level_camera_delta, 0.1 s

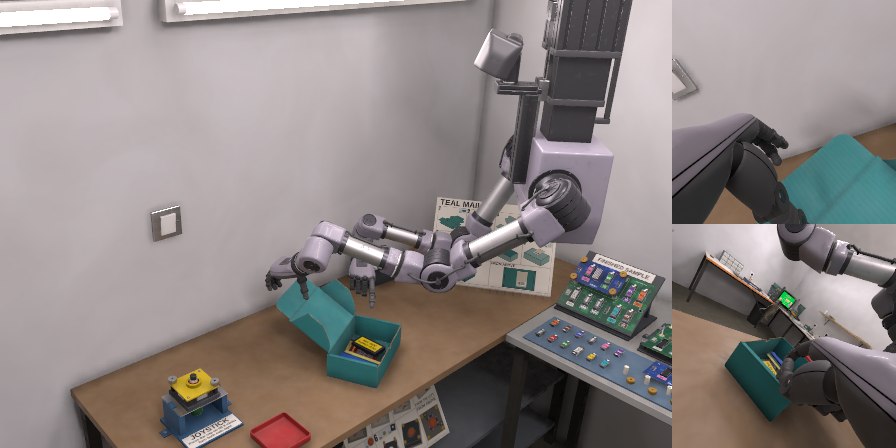R 116 1028 1746, -1 94 -34, -1 -35 -94, 0, tips 32 78 95, 26 110 121, 5 40 64, -11 38 59, -27 36 54. L -113 909 1625, -1 95 30, 80 19 -57, 82, tips 15 12 123, 25 -95 128, 5 -75 126, -13 -76 122, -34 -76 110. Base. Camera 1119, 1 40 92, 100 -2 0

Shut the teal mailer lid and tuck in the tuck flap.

R502501498500500500500t500500500i500501500m500500500r500500501l500500500 L502501498500500500501t500500500i500499500m500500500r500500500l500499500 B499500500
